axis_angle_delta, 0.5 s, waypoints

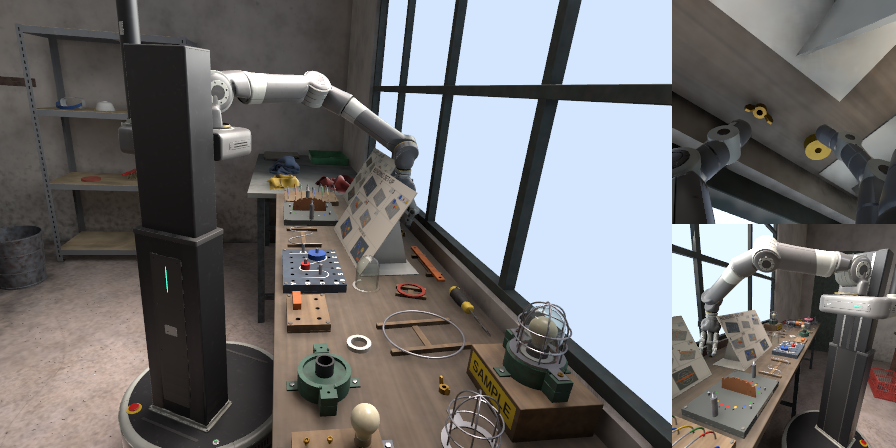R 520 -530 66, 10 0 -100, 41 91 4, 68, tips 0 -47 176, 30 122 159, 0 45 178, -30 125 157. Base. Camera -964 -795 531, 89 32 -32, 35 -93 6

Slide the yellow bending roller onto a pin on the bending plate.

position: 5.3 0.4 -2.0; rotation: -0.36 -0.15 -0.92 11.7; gripper: 6.9; thumb: 0.0 0.0 0.0; index: 0.0 0.3 -0.3; middle: 0.0 0.0 0.0; ring: 0.0 0.0 0.0
base: 0.0 0.0 0.0
